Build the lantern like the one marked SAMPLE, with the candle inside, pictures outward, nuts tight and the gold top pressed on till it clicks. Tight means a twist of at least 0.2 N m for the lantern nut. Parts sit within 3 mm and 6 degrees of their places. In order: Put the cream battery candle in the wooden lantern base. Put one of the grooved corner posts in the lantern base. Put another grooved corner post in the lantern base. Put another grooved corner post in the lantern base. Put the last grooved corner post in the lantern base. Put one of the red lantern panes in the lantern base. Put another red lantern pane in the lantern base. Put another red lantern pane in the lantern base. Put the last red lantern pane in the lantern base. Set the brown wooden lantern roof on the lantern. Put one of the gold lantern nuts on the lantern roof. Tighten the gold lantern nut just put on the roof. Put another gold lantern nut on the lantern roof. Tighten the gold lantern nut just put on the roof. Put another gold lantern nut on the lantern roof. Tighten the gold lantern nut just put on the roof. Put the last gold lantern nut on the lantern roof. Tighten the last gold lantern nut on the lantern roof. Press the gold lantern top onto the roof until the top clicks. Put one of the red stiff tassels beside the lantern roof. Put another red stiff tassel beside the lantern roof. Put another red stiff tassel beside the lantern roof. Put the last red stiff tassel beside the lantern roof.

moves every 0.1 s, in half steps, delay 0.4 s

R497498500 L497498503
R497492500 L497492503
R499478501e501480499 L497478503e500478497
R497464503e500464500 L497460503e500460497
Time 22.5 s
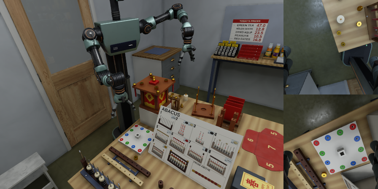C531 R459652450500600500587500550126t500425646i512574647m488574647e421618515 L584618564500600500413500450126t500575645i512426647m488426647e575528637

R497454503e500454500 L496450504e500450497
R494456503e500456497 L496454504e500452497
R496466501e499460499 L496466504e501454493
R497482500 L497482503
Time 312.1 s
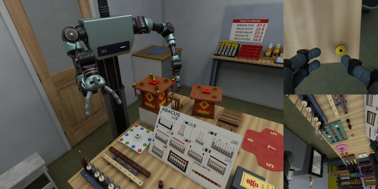C531 R449601394528583451587500550126t500425646i512574647m488574647e406613467 L560684566499600499422499563034t500526645i512475646m488475646e545562612

hold
hold
hold
hold
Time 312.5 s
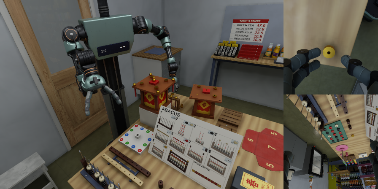C531 R449601394528583451587500550126t500425646i512574647m488574647e406613467 L557688569501600500413501550034t500526645i512475646m488475646e540567615

hold
hold
hold
L499514501501498501500
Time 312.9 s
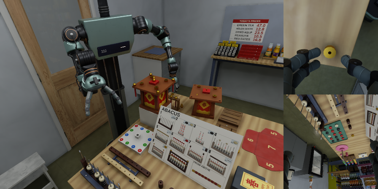C531 R449601394528583451587500550126t500425646i512574647m488574647e406613467 L558689569501600500413501550034t500526645i512475646m488475646e540567615

L499530501t500496500i500504500m500504500
L496534499t500495500m500505500
L496530499t500495500i500504500
L497516500t500495500i500504500m500505500
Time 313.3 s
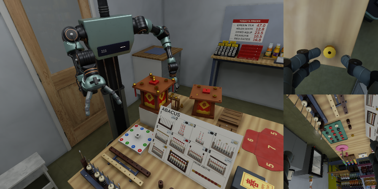C531 R449601394528583451587500550126t500425646i512574647m488574647e406613467 L558689569501600500413501550034t500526645i512475646m488475646e540567615

Lt500495500i500504500m500505500
L499498501t500495500i500504500m500505500
Lt500495500i500504500m500505500
Lt500499500i500500501m500501500
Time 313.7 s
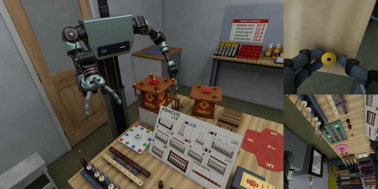C531 R449601394528583451587500550126t500425646i512574647m488574647e406613467 L558696569500600500413500549024t500520645i512480646m488480646e531578615

Lt500496498i500503499m500502499
Lt500492497i500506498m500505498
Lt500489496i500509497m500508497
Lt500490496i500508497
Lt500490496i500509497m500509497
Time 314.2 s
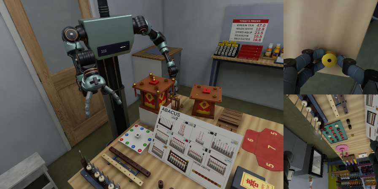C531 R449601394528583451587500550126t500425646i512574647m488574647e406613467 L558696569500600500413500549018t500517646i512482647m488483647e531578615

hold
L497494500
L497482500
L500466494500494500500
L504454476500478500500
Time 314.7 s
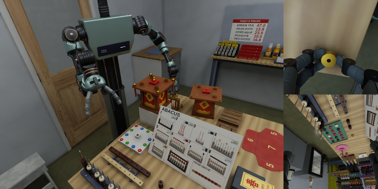C531 R449601394528583451587500550126t500425646i512574647m488574647e406613467 L558696569500600500413500549015t500515645i512483646m488484646e531578615

L513444453500458500500
L520436429500436500500
L526430412500418500500
L528426404499410499500
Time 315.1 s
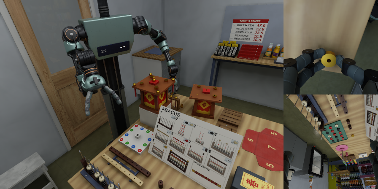C531 R449601394528582451587500550126t500425646i512574647m488574647e406613467 L558693569500600500412500548015t500515645i512483646m488484646e534574615

L530422400500406497500
L527424402501408499500
L528424401500408500500
L527426402500408500500
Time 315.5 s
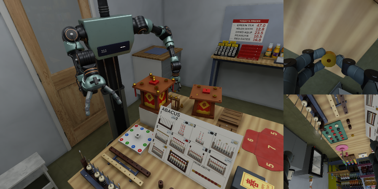C531 R449601394528583451587500550126t500425646i512574647m488574647e406613467 L563678553500600500400500499015t500515645i512483646m488484646e549565608

L529426398500406500500
L531430398501408499500
L537434398500410497500
L541446397500414497500
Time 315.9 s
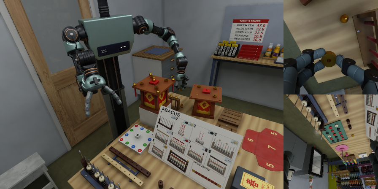C531 R449601394528582451587500550126t500425646i512574647m488574647e406613467 L570663532500600501421501438015t500515645i512483646m488484646e550575600

L545460401501420499500
L544476414500434500500
L538488431499450499500
L527502453500466497500
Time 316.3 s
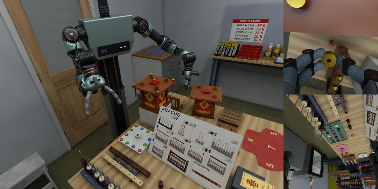C531 R449601394528583451587500550126t500425646i512574647m488574647e406613467 L577650513500600501468501405015t500515645i512483646m488484646e547590587

L514508475500480497500
L506506492
L500500500499496499500
hold
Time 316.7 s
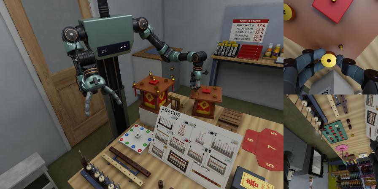C531 R449601394528583451587500550126t500425646i512574647m488574647e406613467 L586645495498600501517501401015t500515645i512483646m488484646e545600561

hold
L499498501
L500502500500502497500
L500506500501502496500
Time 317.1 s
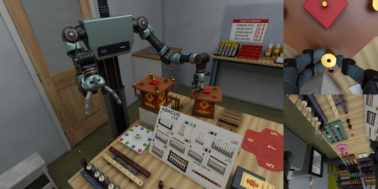C531 R449601394528582451587500550126t500425646i512574647m488574647e406613468 L588647491499600501526501404015t500515645i512483646m488484646e544601556

L497508500501500496500
L496508501500500497500
L496508501
L499506501
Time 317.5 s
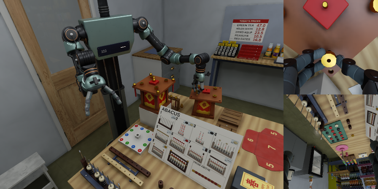C531 R449601394528583451587500550126t500425646i512574647m488574647e406613467 L589647491500600501526501403015t500515645i512483646m488484646e544602556

L499504501
L499504501
L499506501
L499504501
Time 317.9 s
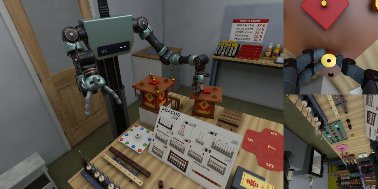C531 R449601394528582451587500550126t500425646i512574647m488574647e406613467 L589650491502600501526501403015t500515645i512483646m488484646e543603555

L499502501
hold
hold
L497500503499548501500t500490496i500509497m500509497
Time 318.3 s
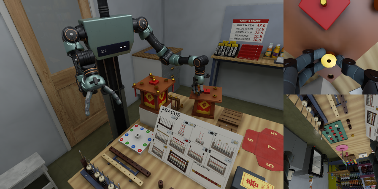C531 R449601394528582451587500550126t500425646i512574647m488574647e406613467 L589651491502600501526501403015t500515645i512484646m488484646e542603555

L496496504499598504500t500489496m500510497
L496496504499620504500i500510497
L496496504499620501500t500488495i500510496
L496496504500618500500
L496498504500618500500
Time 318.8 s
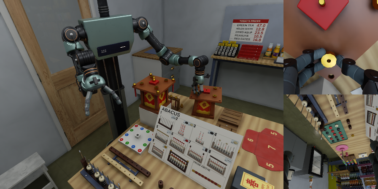C531 R449601394528583451587500550126t500425646i512574647m488574647e406613467 L589651491502600501515501401015t500515645i512484646m488484646e542603555

L496498504500618500500
L496498504500618500500
L497498506500618500500
L497498506500618500500
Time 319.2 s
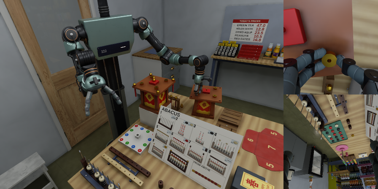C531 R449601394528583451587500550126t500425646i512574647m488574647e406613467 L588651491500600500435500424014t500516645i512484646m488485646e543603557

L499496507500618500500
L499496507500618500500
L500498506500618500500
L500498506500618500500
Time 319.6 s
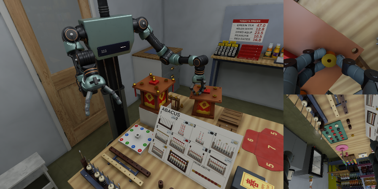C531 R449601394528583451587500550126t500425646i512574647m488574647e406613467 L588651492500600500400500498014t500516645i512484646m488485646e543603557

L501496504500616500500
L501498504500620500500
L503498503500620500500
L501496501500616500500
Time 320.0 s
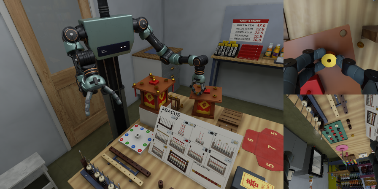C531 R449601394528583451587500550126t500425646i512574647m488574647e406613467 L588651492500600500433500574014t500516645i512484646m488484646e543602558

L501496501500616500500
L501498501500614500500
L500498500500616497500
L500496500500618497500
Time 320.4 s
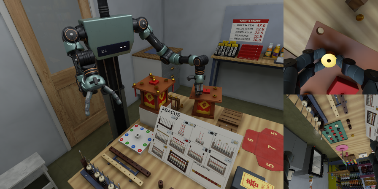C531 R449601394528583451587500550126t500425646i512574647m488574647e406613467 L589651493500600500510500599014t500515645i512484646m488484646e544602558

L500496500500618500500
L499498499500616500500
L499498499500616500500t500491496i500508497m500508497
L497498500500618500500t500496499i500503499m500503499
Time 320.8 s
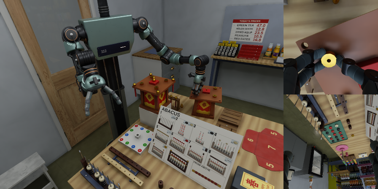C531 R449601394528583451587500550126t500425646i512574647m488574647e406613467 L589651492500600500587500549014t500515645i512484646m488484647e543602557

L497498500500614500500t500501500i500499500m500499500
L497498500500582500500t500502500i500498500m500498500
Lt500503500i500497500m500497500
L499498501499506499500t500504500i500496500m500496500
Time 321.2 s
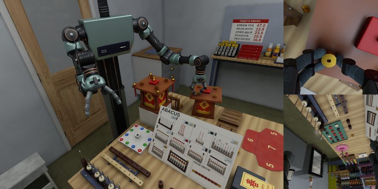C531 R449601394528583451587500550126t500425646i512574647m488574647e406613467 L589651492500600500598500478014t500515645i512484646m488484647e543602557

Lt500507500i500494500m500494500
Li500496500m500494500
L496496501500500500500m500497500
L496496501500490500500
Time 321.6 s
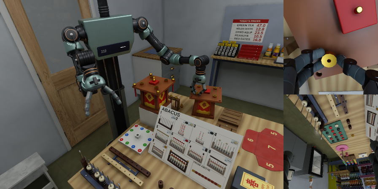C531 R449601394528583451587500550126t500425646i512574647m488574647e406613467 L589651491500600500571501430020t500518645i512482646m488481647e543602556

L497498503500450500500
L499498504500408500500
L499498504500388500500
L499498504500384500500
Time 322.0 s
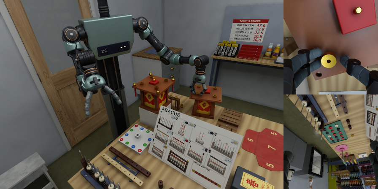C531 R449601394528583451587500550126t500425646i512574647m488574647e406613467 L589651491500600500571500430032t500525645i512477646m488476647e543602556

L499498504500386500500
L497496503500384500500
L496496504500384500500
L496498504500384500500
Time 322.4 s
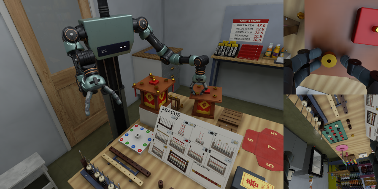C531 R449601394528583451587500550126t500425646i512574647m488574647e406613467 L589651492500600500597500477032t500525645i512477646m488476647e543602557

L496498504500384500500
L496496501500386500500
L496496501500384500500
L496498501500384500500
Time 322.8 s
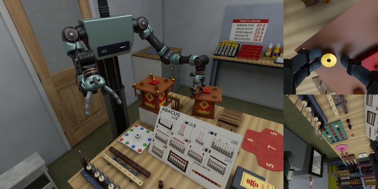C531 R449601394528583451587500550126t500425646i512574647m488574647e406613467 L589651492500600500583500556032t500525645i512477646m488476647e544602557

L494498503500382500500
L494498500500386500500
L494496500500384500500
L494498500500384500500
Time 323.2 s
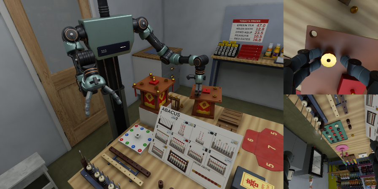C531 R449601394528583451587500550126t500425646i512574647m488574647e406613467 L589651493500600500515500599032t500525645i512477646m488476647e543602558

L496498499500384500500
L496498499500384500500
L499496499500384500500
L499498499500386500500
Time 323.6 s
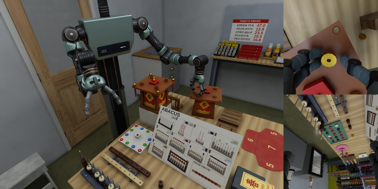C531 R449601394528583451587500550126t500425646i512574647m488574647e406613467 L588651492500600500437500578032t500525645i512477646m488476647e543602558

L499498499500386500500
L497498500501382499500
L499496499501382499500
L499496499500386500500
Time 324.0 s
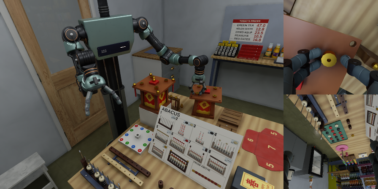C531 R449601394528583451587500550126t500425646i512574647m488574647e406613467 L588651492500600500400500495032t500525645i512477646m488476647e543602557

L500498500499386499500
L500498500499384499500t500495500i500504500m500506500
L499498501500386500500
L500498503500396500500t500495500i500504500m500506500
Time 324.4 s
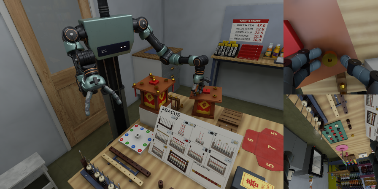C531 R449601394528583451587500550126t500425646i512574647m488574647e406613467 L588651492500600500430500429032t500525645i512477646m488476647e543603556

L499498501500436500500t500495500i500504500m500506500
L499498501500476500500t500495500i500504500
Li500504500
Lt500497499i500502500m500504499
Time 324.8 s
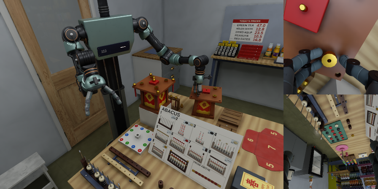C531 R449601394528583451587500550126t500425646i512574647m488574647e406613467 L589651491500600500514500401024t500521645i512480646m488480647e543602556

L499498501500510500500t500492497i500505498m500507497
L496498501500550500500t500488495i500508497m500511496
L496498501500592500500t500488495i500509497m500511496
L496496501500612500500t500487495i500509497m500511496
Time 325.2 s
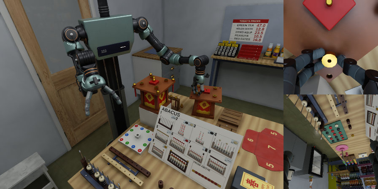C531 R449601394528583451587500550126t500425646i512574647m488574647e406613467 L589651491500600500533500405018t500518646i512482647m488483647e543602556

L494496503500614500500
L494496503499616499500
L496496504499618499500t500488495
L496496504500618500500t500492497i500505498m500508497
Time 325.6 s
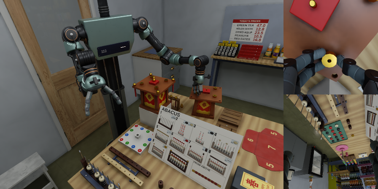C531 R449601394528583451587500550126t500425646i512574647m488574647e406613467 L588651491500600500500500400015t500516645i512484646m488485647e543602556

L496496504500614500500i500506498
L496496504500614500500t500491496
L497496506500616500500t500492497
L497496506500616500500i500506498
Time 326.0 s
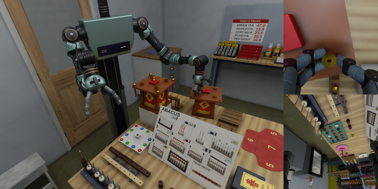C531 R449601394528583451587500550126t500425646i512574647m488574647e406613467 L588651491500600500419500441015t500516645i512484646m488485647e543603557

L497496506500618500500
L499496504500616500500t500490496i500507498m500509497
L499496504500616500500t500489496i500508498m500510497
L499496504500616500500t500488495i500509497m500511496
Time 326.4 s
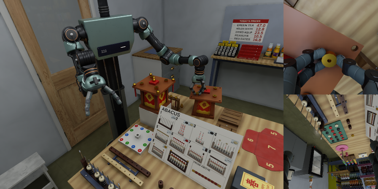C531 R449601394528583451587500550126t500425646i512574647m488574647e406613467 L588651492500600500402500519015t500516645i512484646m488485647e543602558

L500498503500616500500t500492497i500507498m500508497
L500498503500614500500
L500496503500614500500
L500496503500614500500
